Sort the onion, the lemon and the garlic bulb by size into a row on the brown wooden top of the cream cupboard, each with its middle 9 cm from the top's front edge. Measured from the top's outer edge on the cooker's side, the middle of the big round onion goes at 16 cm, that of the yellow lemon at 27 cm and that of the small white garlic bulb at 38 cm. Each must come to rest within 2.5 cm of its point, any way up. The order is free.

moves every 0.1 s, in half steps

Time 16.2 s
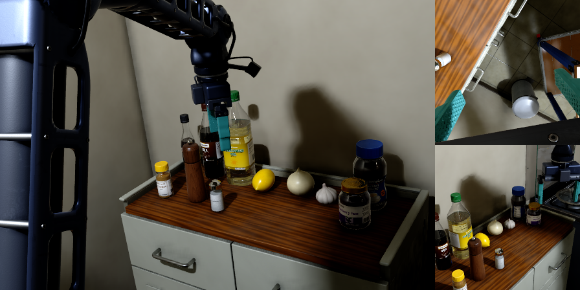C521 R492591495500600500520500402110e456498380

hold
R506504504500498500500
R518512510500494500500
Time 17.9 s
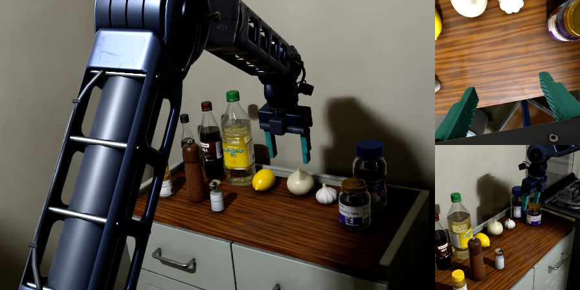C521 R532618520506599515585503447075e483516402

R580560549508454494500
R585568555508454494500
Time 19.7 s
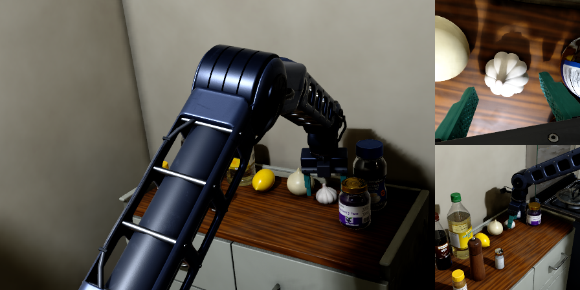C521 R554653540505597522597500477075e505546422

R506538522500500500500
hold
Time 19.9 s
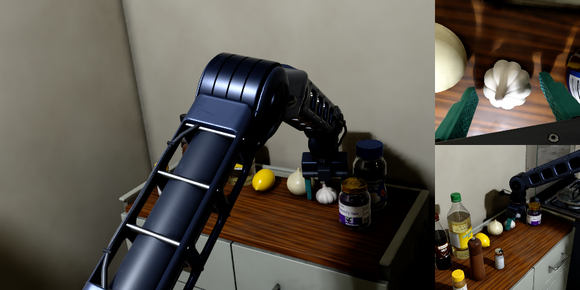C521 R555657542505597522597500478075e506549424

hold
R500500502
R500500500500500500471
R500500500
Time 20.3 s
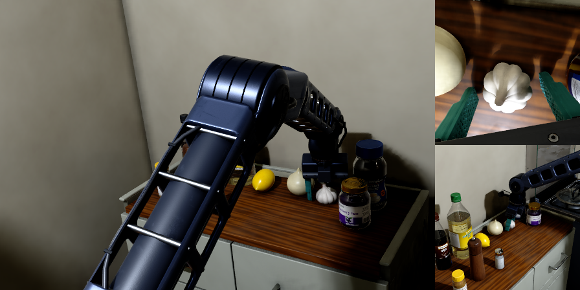C521 R555658543505597522597500477075e506550425

hold
hold
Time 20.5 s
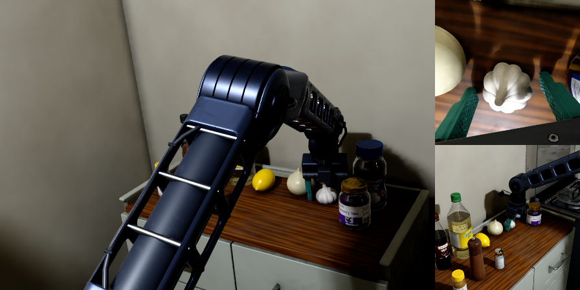C521 R555658542505597522597500477068e506550425

hold
hold
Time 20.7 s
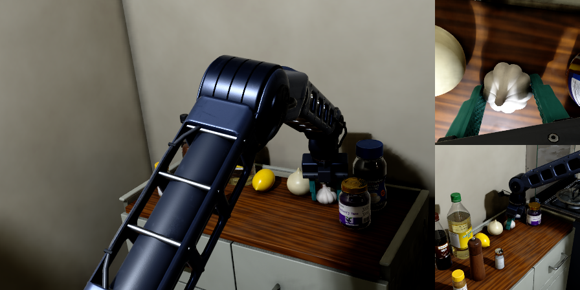C521 R555658542505597522597500477053e506550425

R500498500
R500488500500500500492
R498474500
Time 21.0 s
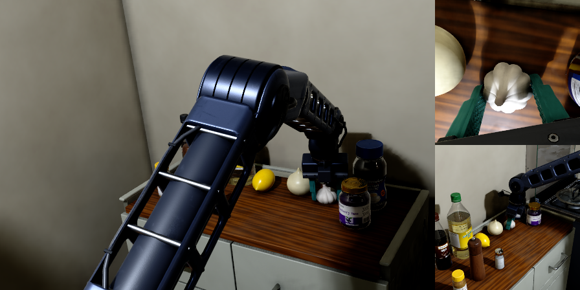C521 R555658542505597522597500477053e506550425

R490450498
R480436496
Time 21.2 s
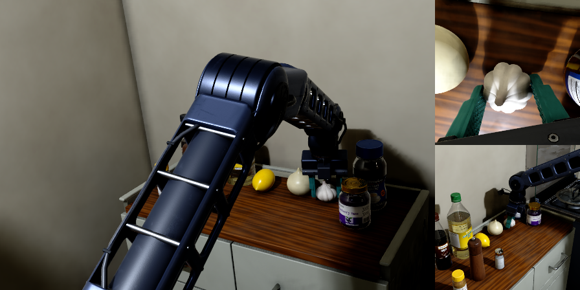C521 R555655542505597522597500477053e505549424

R474438496
R476454496
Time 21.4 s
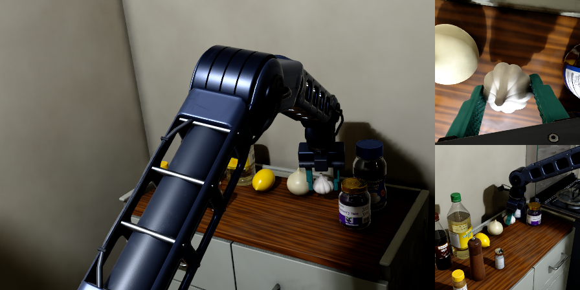C521 R553649542505597522597500477053e503545422

R484472496
hold
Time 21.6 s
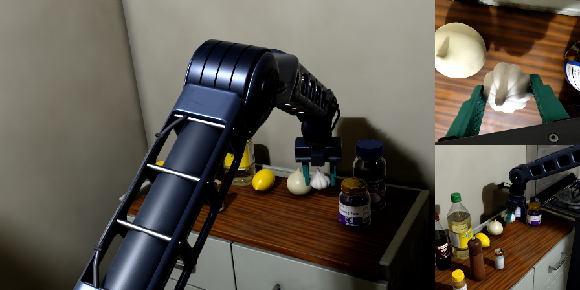C521 R551646542505597522597500477053e502543421

hold
hold
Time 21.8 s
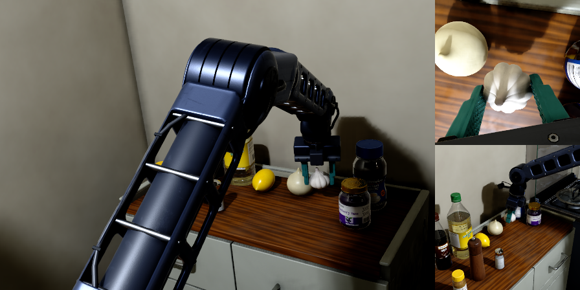C521 R551645541505597522597500477053e502543421

hold
R488500498500502500500
R472500496500504500500
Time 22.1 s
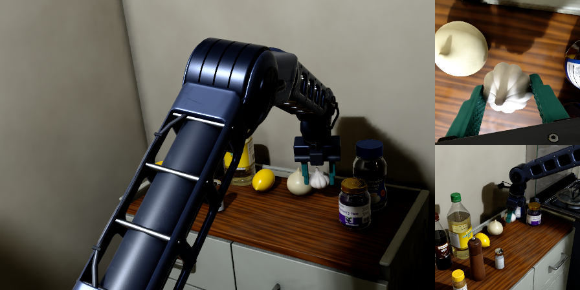C521 R550646541505597522597500477053e502543421

R442500489500512500500
R416500483500518500500
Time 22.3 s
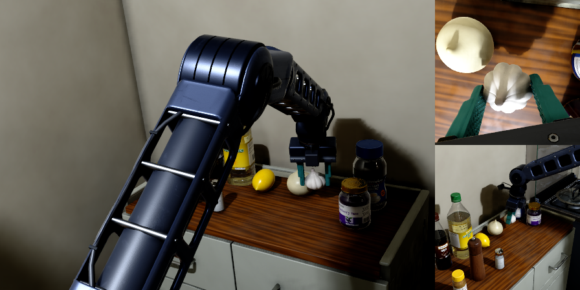C521 R547646541505597522597500475053e500541421

R394502477500526500500
R380502475500532500500
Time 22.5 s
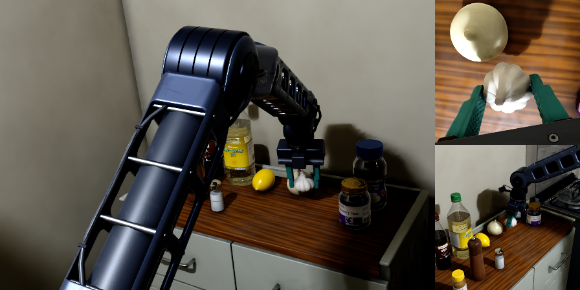C521 R538646539507597522595500469053e494536420

R376504471500534500500
R374508471500534500500
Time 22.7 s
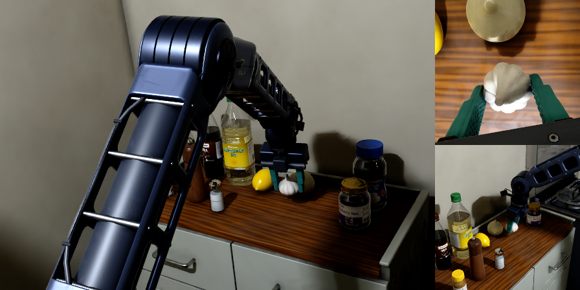C521 R528646537509597521591500459053e486532420

R378516473498530500500
R384524475498524500500
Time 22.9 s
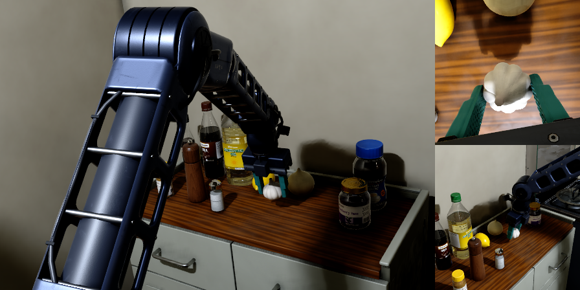C521 R518647535511597520587500451053e479528419

R406536479498516500500
R432546485
